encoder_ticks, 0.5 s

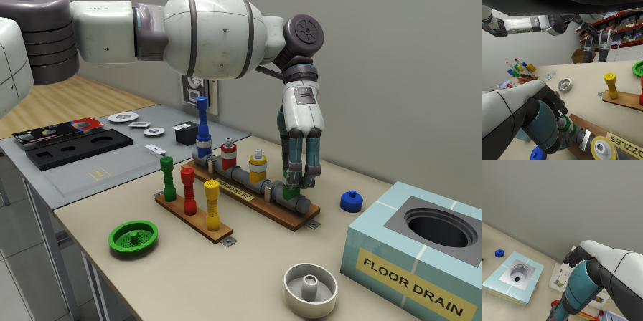R joints 153 31 -78 105 83 -98 72, 694 -1 355, 0 0 -100, 100 0 0, 119, tips 21 -14 152, 30 130 154, 6 130 155. L joints -29 126 62 79 141 -93 -101, 730 371 97, -1 1 -100, 51 86 0, 42, tips 21 -25 153, 34 -88 155, 9 -89 155. Torso joints 278. Base. Camera 311 22 379, 57 69 -43, 77 -64 0
3784,2401,1156,3241,2989,931,2872,119,21,-14,152,30,130,154,6,130,155,1717,3480,2751,2947,3658,994,904,42,21,-25,153,34,-88,155,9,-89,155,278,0,0,2048

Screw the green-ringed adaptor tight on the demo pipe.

3782,2402,1156,3241,2988,932,2871,119,21,-14,152,30,130,154,6,130,155,1833,3343,2669,3138,3530,1360,1479,43,21,-26,153,34,-89,155,9,-90,155,278,0,0,2048
